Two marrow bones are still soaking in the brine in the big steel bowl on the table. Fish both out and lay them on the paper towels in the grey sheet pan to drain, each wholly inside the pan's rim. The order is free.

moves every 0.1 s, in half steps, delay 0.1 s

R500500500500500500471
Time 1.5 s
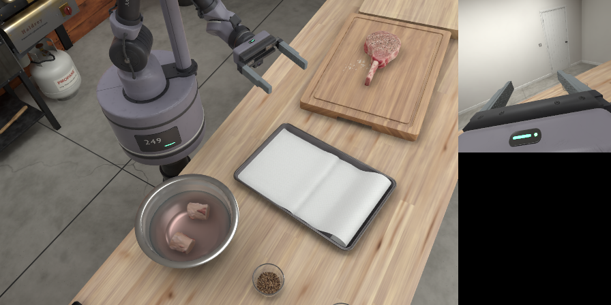C552 R521664437562511422421504438110e435590493

R499502498503498501500
R496506495506496504500
R489514487513494508500
R483522481521492512500
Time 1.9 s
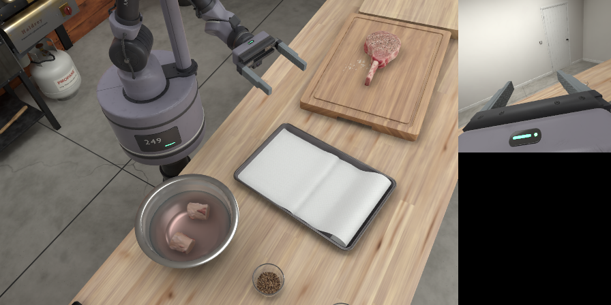C552 R520665436563517424423505437087e431589492

R476530475527492516500
R470536468532492518500
R464540464536494519500
R459544462539498520500
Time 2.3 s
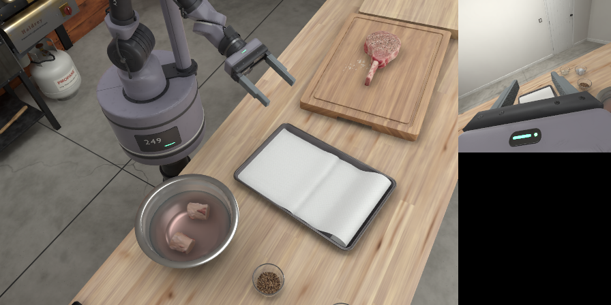C552 R514673429564540435426511434081e419587490

R452550455541504519500
R443558448543508519500
R435564442541514515500
R430566440536520511500
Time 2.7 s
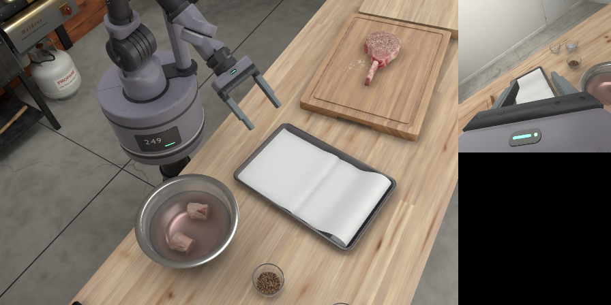C552 R502685418554566448420520443081e417587488

R427568439529528509500
R425570438520534508500
R421570439512538509500
R418568442507544513500
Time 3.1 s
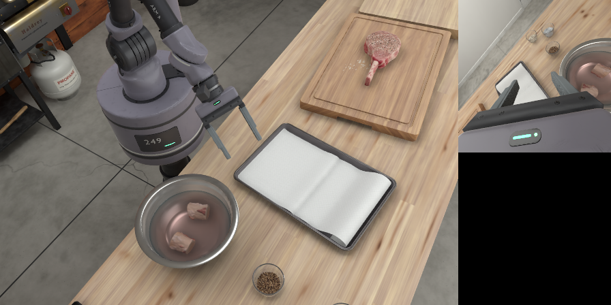C552 R486698404539577449409524467081e422588479

R413568446503548516500
R410570449502548518500
R411566451500548519500
R410564456500548519500
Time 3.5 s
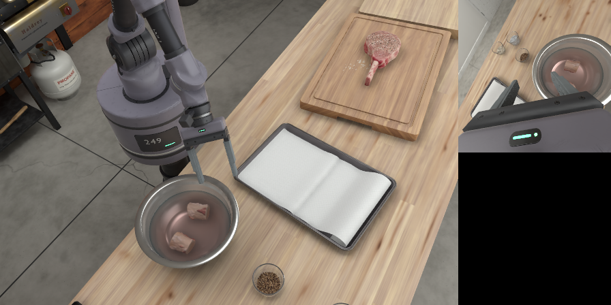C552 R467712392511581443401515502081e430593468

R407562459502548518500
R408560461503546516500
R414556461503540514500
R425548461502534512500
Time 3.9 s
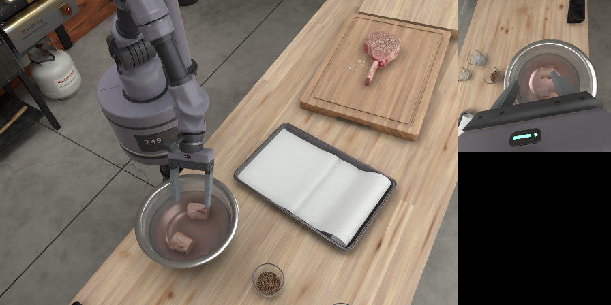C552 R450724383487583445405506531081e434599457

R442536469501524508500
R464524483499514504500
R482512491499506504500
R492504496
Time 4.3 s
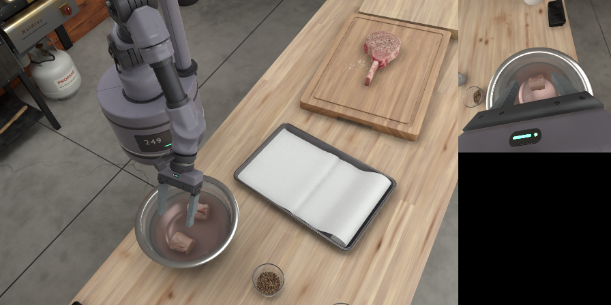C552 R439731377475582449411501546081e436606446

R497502499501502502500
hold
hold
R501502502
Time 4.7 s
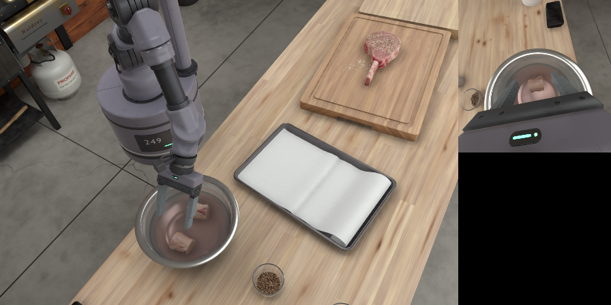C552 R439731377474582450411501546081e436606446

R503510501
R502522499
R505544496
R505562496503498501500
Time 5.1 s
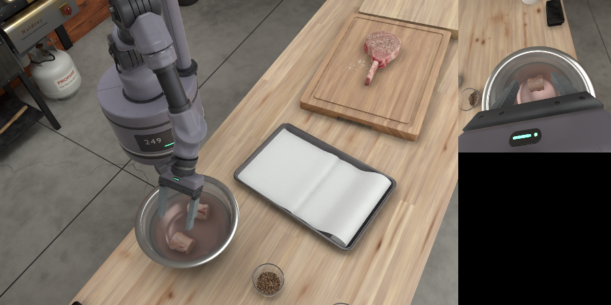C552 R439736377474582450412500547081e438610443

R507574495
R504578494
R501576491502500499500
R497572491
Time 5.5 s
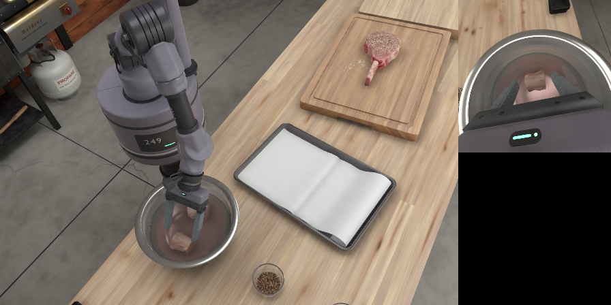C552 R440753375473583451411499546081e444622433

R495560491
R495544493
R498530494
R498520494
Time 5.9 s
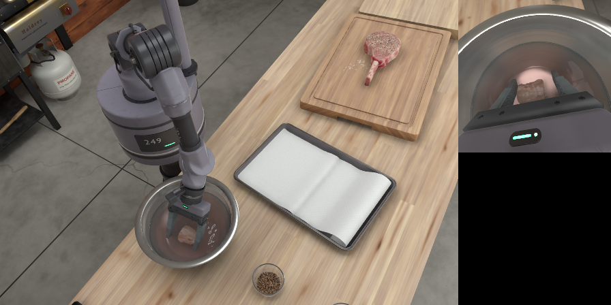C552 R439764373473583451411499546081e445631428

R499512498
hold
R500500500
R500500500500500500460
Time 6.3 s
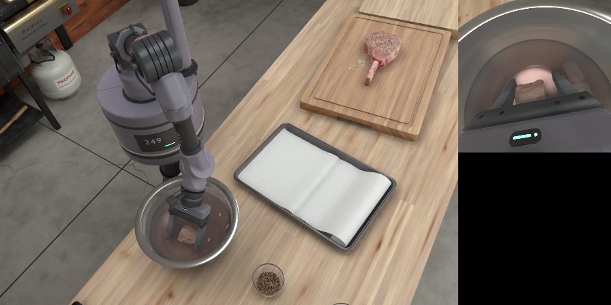C552 R439765373474583451411499546081e446632427

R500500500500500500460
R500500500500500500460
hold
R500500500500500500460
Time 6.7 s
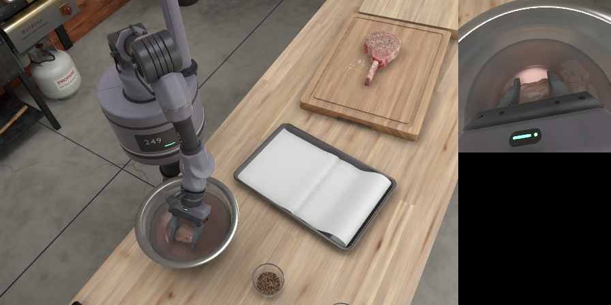C552 R439765373474583451411499546059e446632427

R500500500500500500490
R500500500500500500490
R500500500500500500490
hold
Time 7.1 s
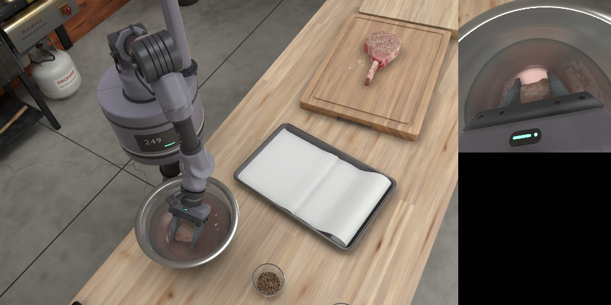C552 R439765373474583451411499546059e446632427

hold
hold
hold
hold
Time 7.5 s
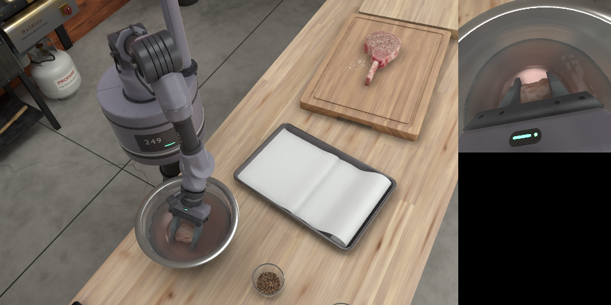C552 R439765373474583451411499546059e446632427

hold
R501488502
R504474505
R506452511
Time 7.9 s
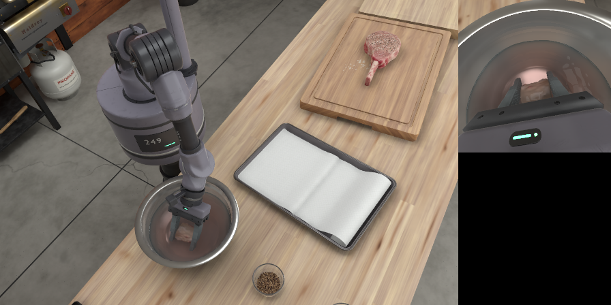C552 R440762374474583451411499546059e445630429

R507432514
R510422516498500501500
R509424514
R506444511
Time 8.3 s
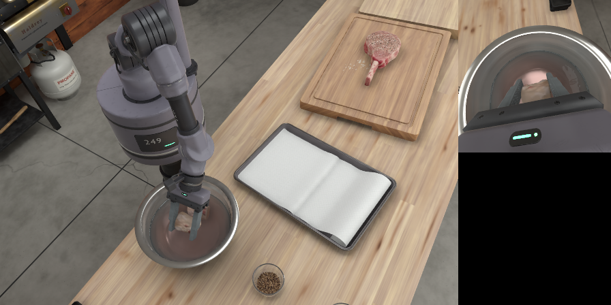C552 R441747377474583450411500546059e443617437

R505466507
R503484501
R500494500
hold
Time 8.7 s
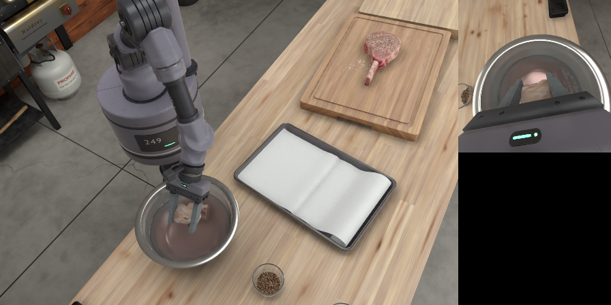C552 R442742378474583450411499546058e442613440

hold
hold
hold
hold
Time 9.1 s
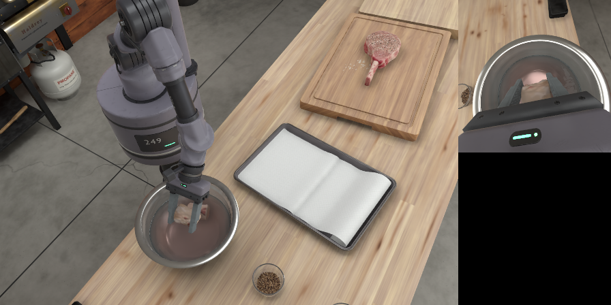C552 R442742378474583450411499546058e442613440

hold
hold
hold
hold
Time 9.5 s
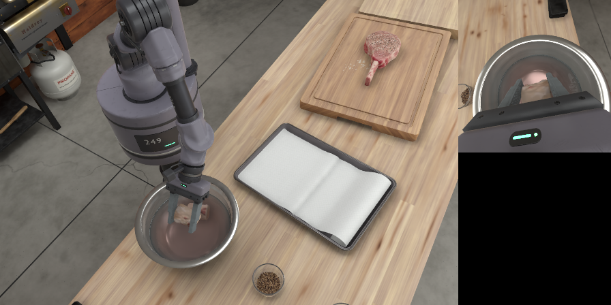C552 R442742378474583450411499546058e442613440

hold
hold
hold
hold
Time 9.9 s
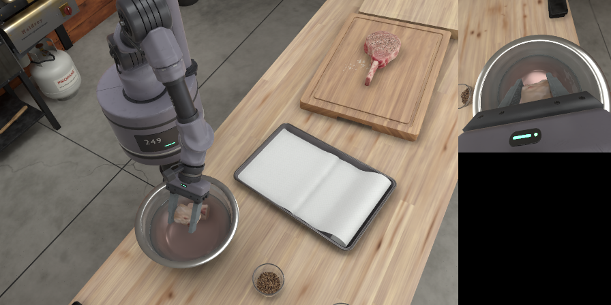C552 R442742378474583450411499546058e442613440

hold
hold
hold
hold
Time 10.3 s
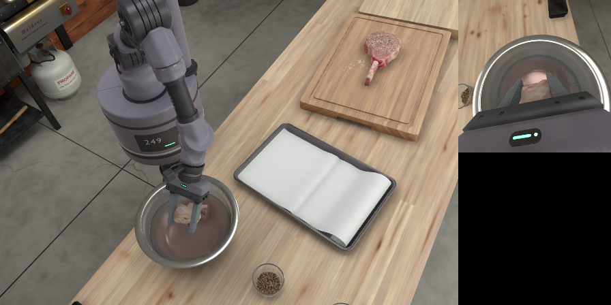C552 R442742378474583450411499546058e442613440

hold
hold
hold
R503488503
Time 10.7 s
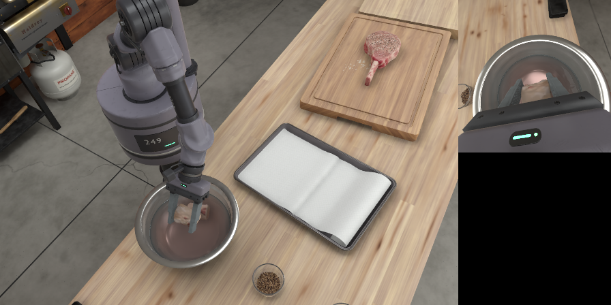C552 R442742378474583450411499546058e442613440

R511474507499498498500
R528458513499492498500
R548448517500484500500
R573450521498476501500
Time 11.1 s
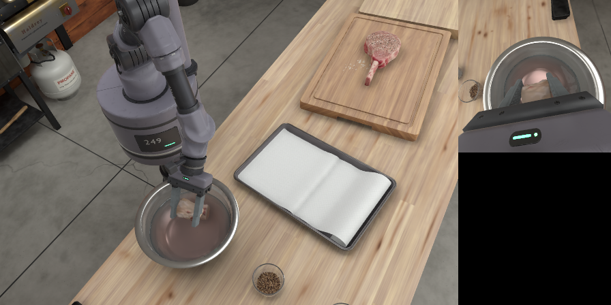C552 R448734380477582448408500540058e441608447

R593460522497470499500
R605472522499466498500
R608482523499466498500
R610490523497466499500
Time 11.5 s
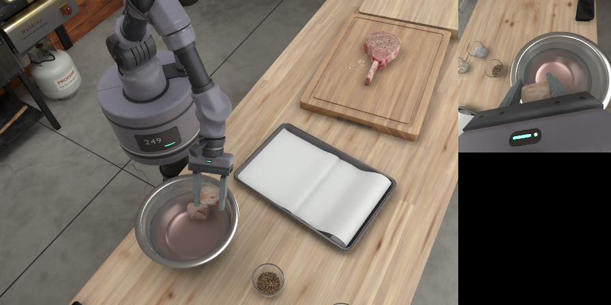C552 R469727386490582443402501518058e446605456

R612496522497466499500
R612504522499468498500
R610510523500468500500
R610514523500468500500
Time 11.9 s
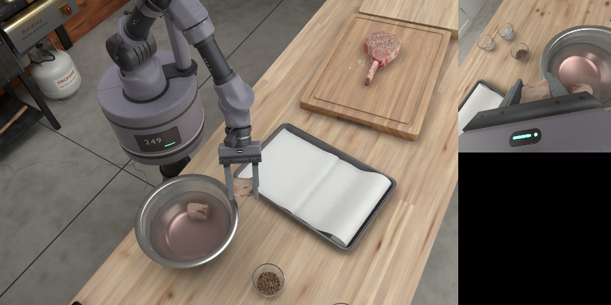C552 R493728391503581441400500494058e454608459

R608520523500470500500
R606524524497472499500
R606528524497472499500
R606532524499472498500
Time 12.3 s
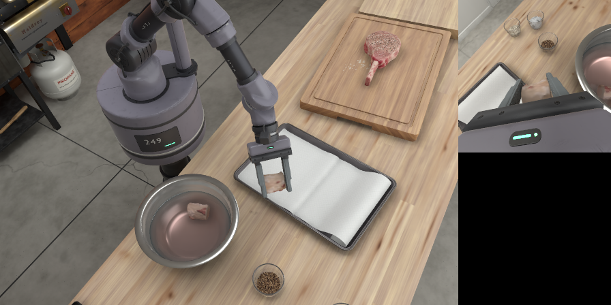C552 R516733396515580442404499474058e464615461

R604536523499472498500
R600542524499474498500
R597548523499476496500
R590558521499478496500
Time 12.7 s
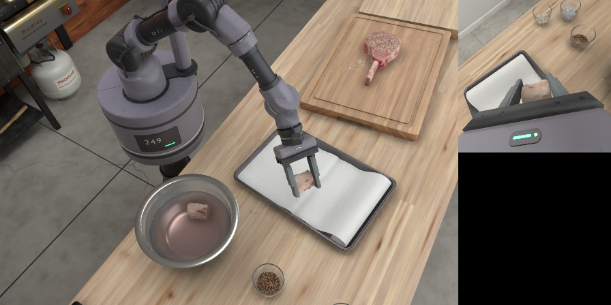C552 R538742401526580445410499457058e474627461

R579568519499480496500
R560570513499486496500
R539568509499490498500
R523556505
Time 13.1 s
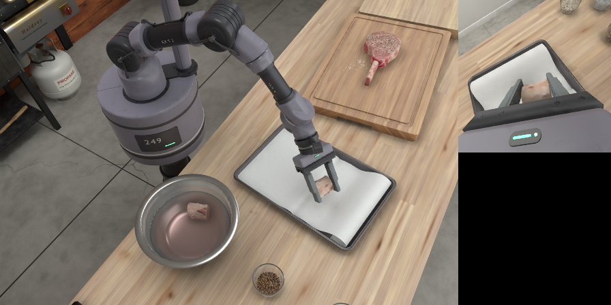C552 R551757404532579447415499447058e482642461

R511542502499496498500
R504528501
R500518500
R498508501
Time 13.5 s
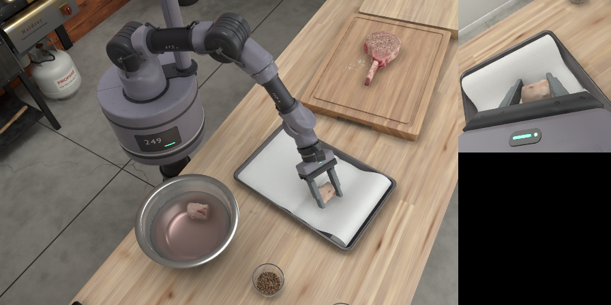C552 R552764405533578448416500446058e484648460

hold
hold
R500500500
hold
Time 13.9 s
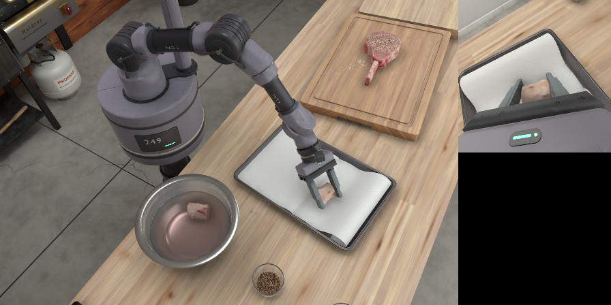C552 R552764405534578448416500446058e484648460

R500502500
R500504500
R500508500
R500510500
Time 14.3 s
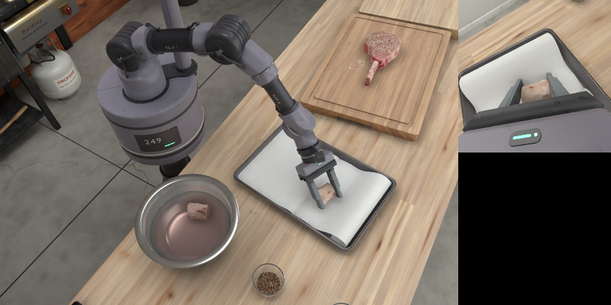C552 R552765405533579448416500446059e484649460

R500498500500500500500
hold
hold
hold
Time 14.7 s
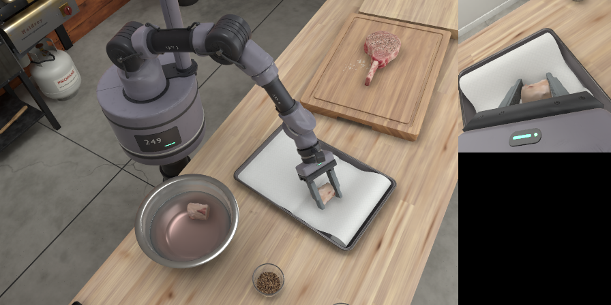C552 R552765405533579448416500446058e484649460

hold
hold
R500500500500500500524
hold
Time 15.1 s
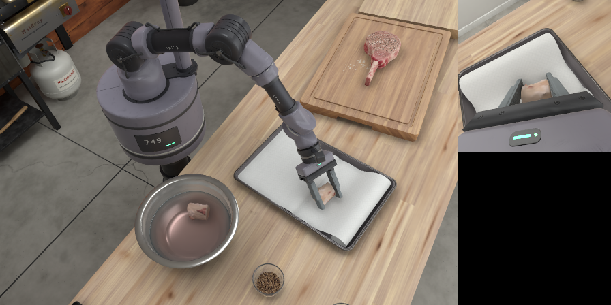C552 R552765405533579448416500446058e484649460

hold
hold
hold
hold
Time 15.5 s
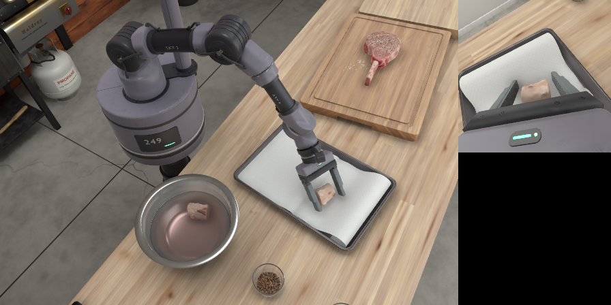C552 R552765405533579448416500446082e484649460

hold
hold
R497488503
R494474506
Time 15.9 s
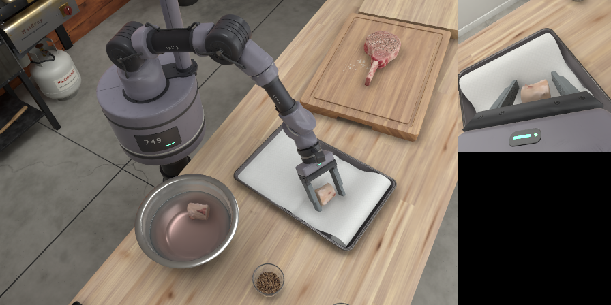C552 R552764405533579448416500446082e484648460

R484452510501500502500
R470434511501502502500
R448428508503508501500
R429428504503512503503
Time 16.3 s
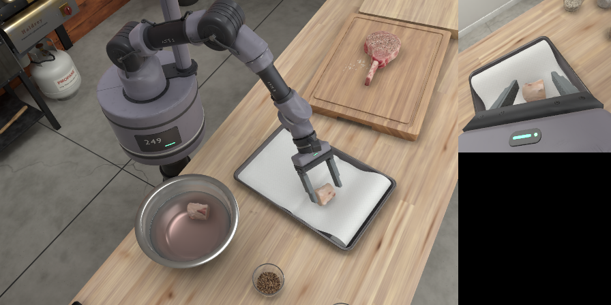C552 R546751407532579448415500448082e479634462

R415438498505514502500
R406450493504516501500
R400460489504518501500
R396464488505520502500
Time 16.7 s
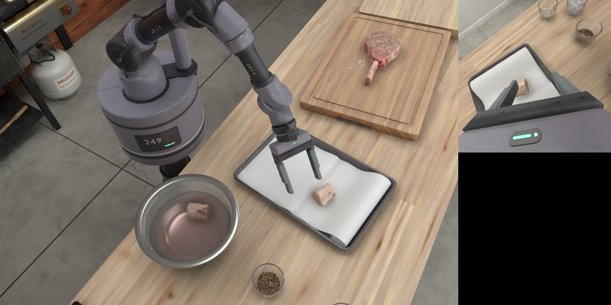C552 R526739405527580447410502457085e468618463

R396468488504520501500
R395470486504522499500
R393474487506522498500
R392480489510522499500
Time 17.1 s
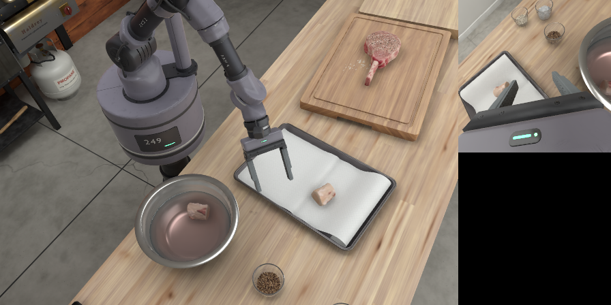C552 R504732403520582447404505471085e456608462

R392486489512524498500
R391494492513524495500
R390504494517524494500
R390514494521524495500
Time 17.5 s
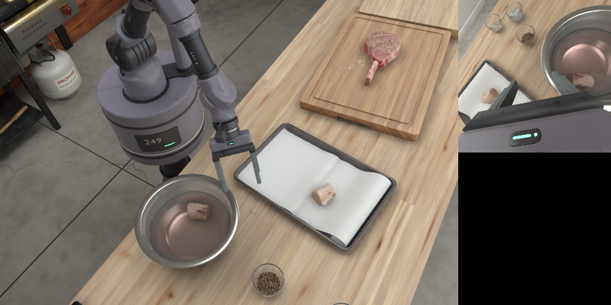C552 R481729400515587452401511489085e443601460

R392522496522524496500
R395528497520524497500
R404534500516524498500
R417534500515522501500
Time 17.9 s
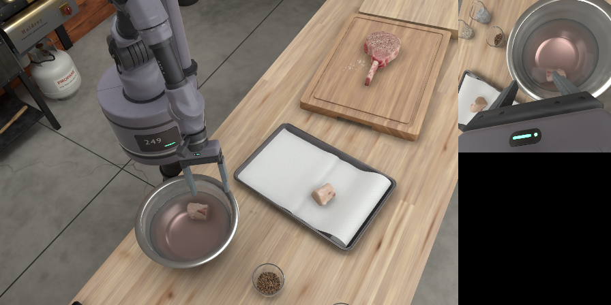C552 R459734399511592463401515508085e433600454

R441528500510516503500
R466518501505510502500
R484512502
R492506501
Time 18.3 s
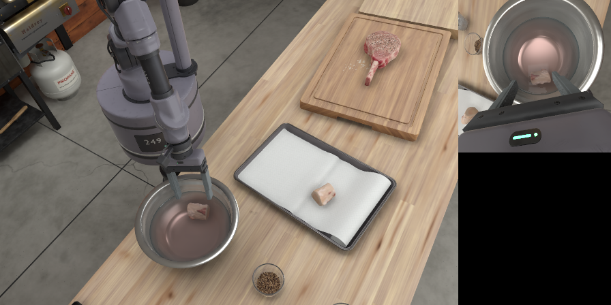C552 R450738399508594468402514516085e430601450

hold
hold
hold
R500510500501502502500
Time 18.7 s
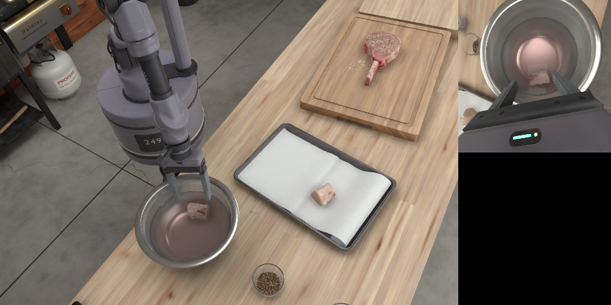C552 R450739399507594467402513516085e430601450

R499522498503502503500
R499542496504500505500
R499558496505502507500
R500564494504502505500
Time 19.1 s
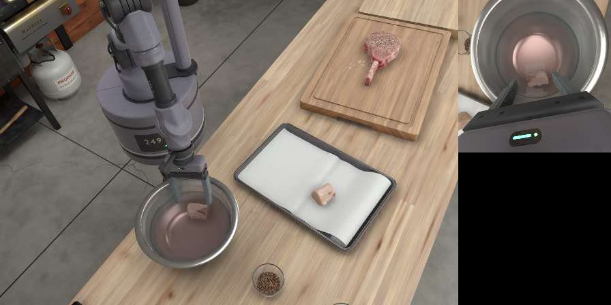C552 R449747398503595470402509518085e435608443

R500564494504500505500
R501554496503500503500
R502542495
R501528497501502502500
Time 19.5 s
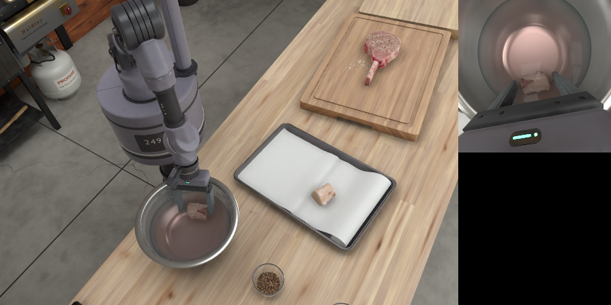C552 R450760397501596473402506519085e439617435

R501518497
hold
R500502500
hold
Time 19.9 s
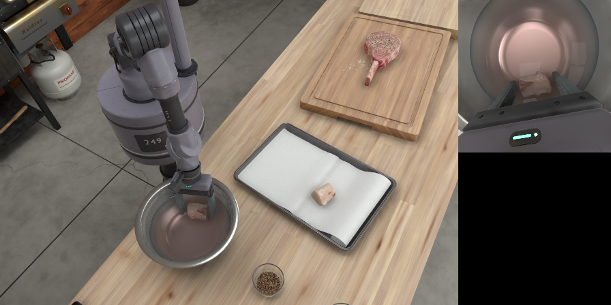C552 R450762397500596473402505520085e440619434

R500500500500500500460
R500500500500500500460
R500500500500500500460
R500500500500500500460
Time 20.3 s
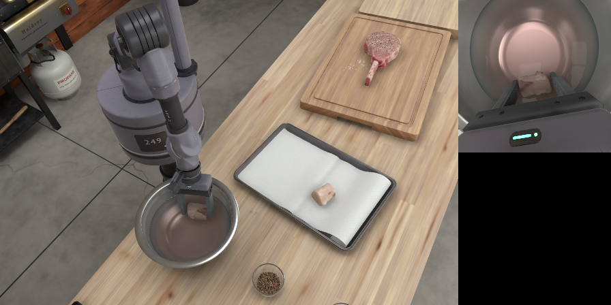C552 R450762397500596473402505520064e440619434

R500500500500500500490
R500500500500500500490
R500500500500500500490
hold
